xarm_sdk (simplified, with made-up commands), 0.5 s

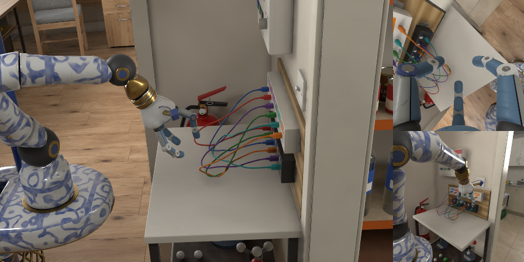R 466 -87 1117, 52 10 -85, -84 -15 -53, 57, tips 0 -36 146, 31 18 147, -32 18 147. Base. Camera 553 -1216 1763, -4 88 -48, 100 1 -6
arm.set_servo_cartesian([466.3, -86.7, 1116.8, -148.2, 0.3, -79.9])
arm.set_gripper_position(339)
arm.move_thumb(0.0, -36.4, 146.4)
arm.move_index(31.4, 18.0, 146.5)
arm.move_middle(-31.6, 18.3, 146.9)
base.move(0.0, 0.0, 0.0)

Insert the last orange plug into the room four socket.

finish()
